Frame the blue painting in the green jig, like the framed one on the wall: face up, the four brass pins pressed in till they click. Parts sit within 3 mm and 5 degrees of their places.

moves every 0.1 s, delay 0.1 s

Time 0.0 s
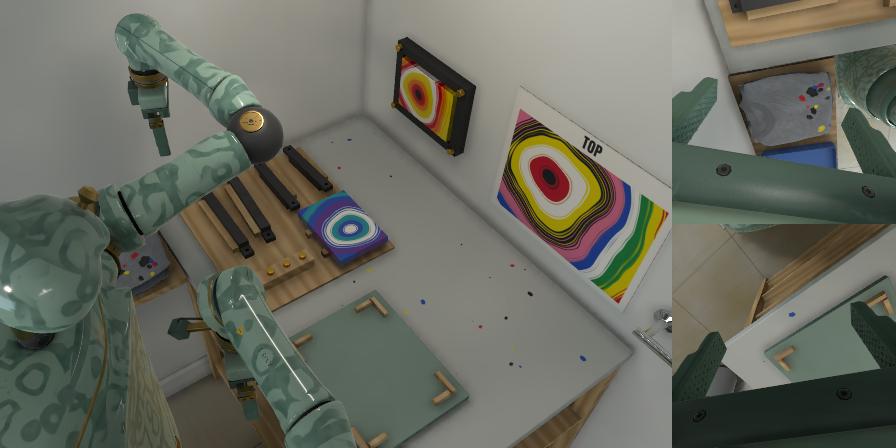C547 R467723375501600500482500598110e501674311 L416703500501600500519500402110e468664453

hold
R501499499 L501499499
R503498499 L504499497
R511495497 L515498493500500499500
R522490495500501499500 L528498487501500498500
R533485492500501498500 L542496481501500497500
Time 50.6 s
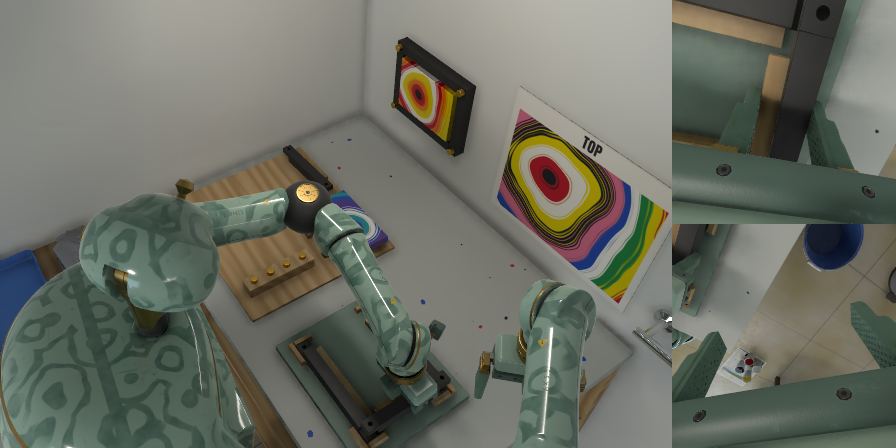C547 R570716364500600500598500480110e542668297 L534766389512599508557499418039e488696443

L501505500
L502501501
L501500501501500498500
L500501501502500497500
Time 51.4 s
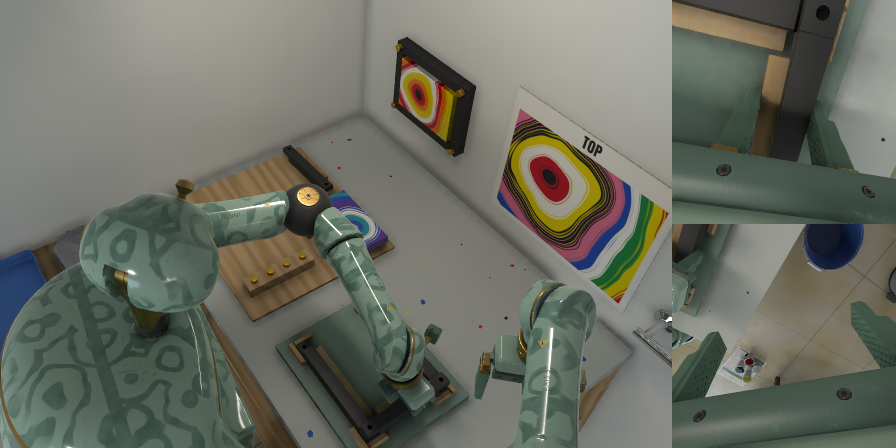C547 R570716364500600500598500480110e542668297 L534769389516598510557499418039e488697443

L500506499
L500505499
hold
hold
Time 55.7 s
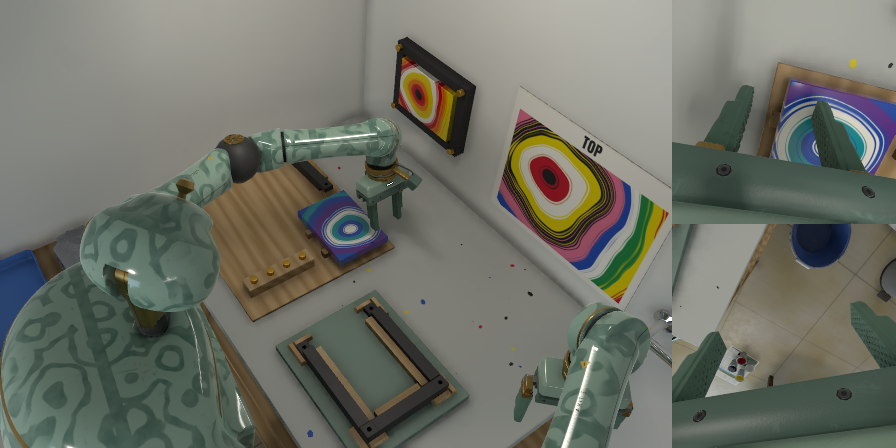C547 R583716354500600500598500480110e542668295 L529759496511598482415500448052e454705484

R503499497 L500499510501506500500
L500499503
hold
hold
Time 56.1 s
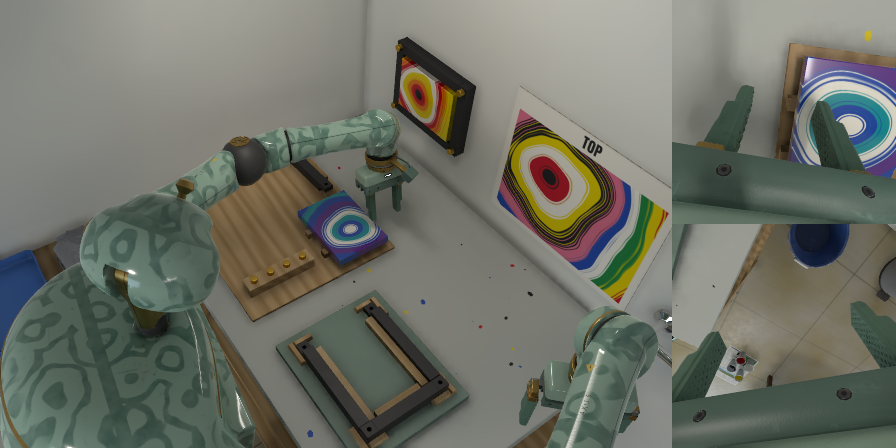C547 R584716354500600500598500480110e542668295 L529759499510598482412501452052e456704483

hold
hold
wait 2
L501499500
hold
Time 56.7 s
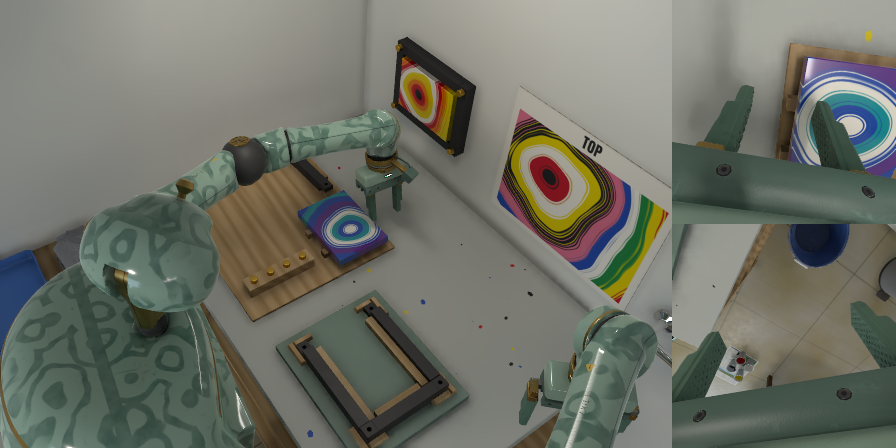C547 R584716354500600500598500480110e542668295 L529759499510598483412501452052e456704483

hold
hold
B500503502
B501513507
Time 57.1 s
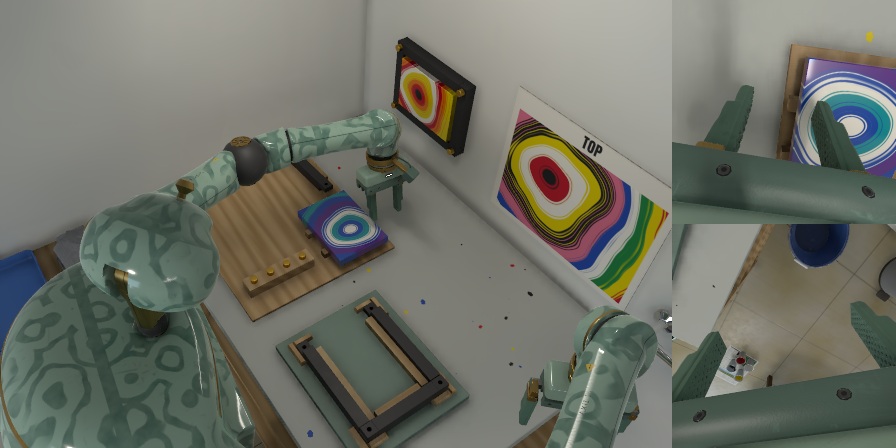C547 R584716354500600500598500481110e542668296 L529759500510598483412501452052e456704483

B501527515
B501540522
L497501503 B501550527
B502554529
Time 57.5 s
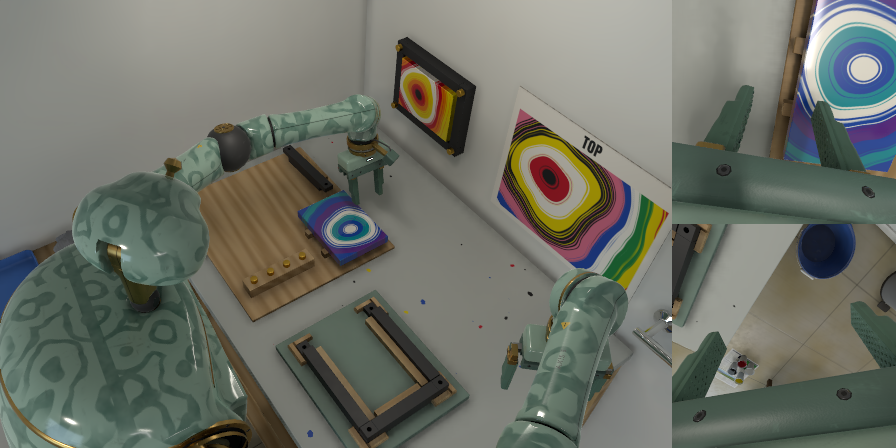C547 R576716382500600500599500488110e539668316 L510759523511598484416501446052e441704498

B502553528
B501548526
B501540522
B501528516
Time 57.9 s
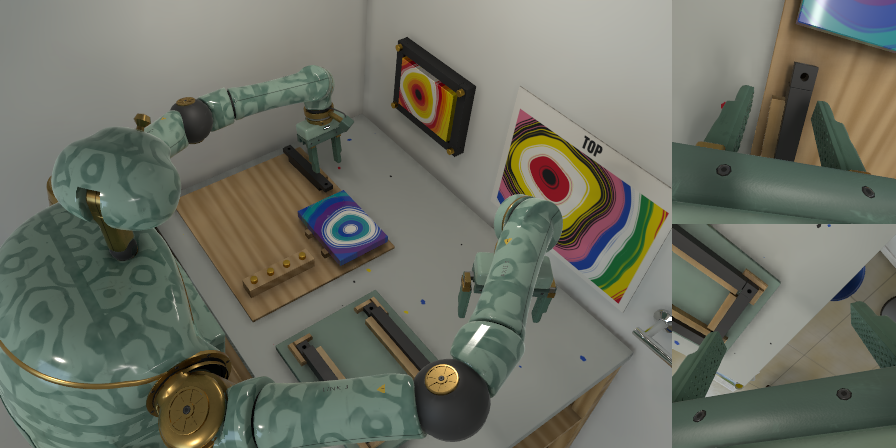C547 R566716408500600500600500494110e532668344 L491759544513598484419501441052e421704518

B501514507
hold
hold
L500499499
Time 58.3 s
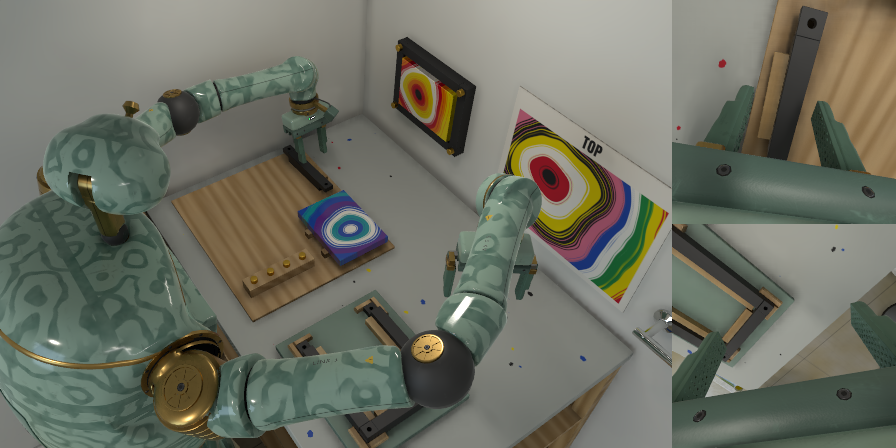C547 R564716412500600500600500495110e531668348 L488759548513598484420501440052e418704521

hold
hold
hold
hold
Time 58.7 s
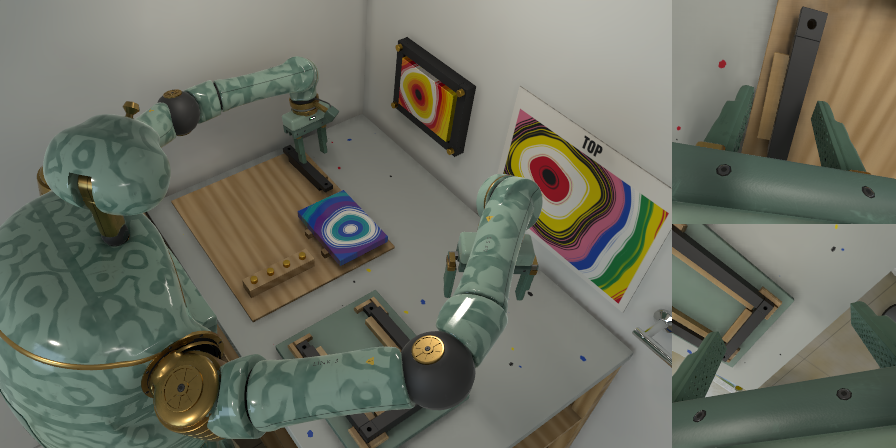C547 R564716412500600500600500495110e531668348 L488759548513598484420501440052e418704521

hold
hold
L499505500
L498511499
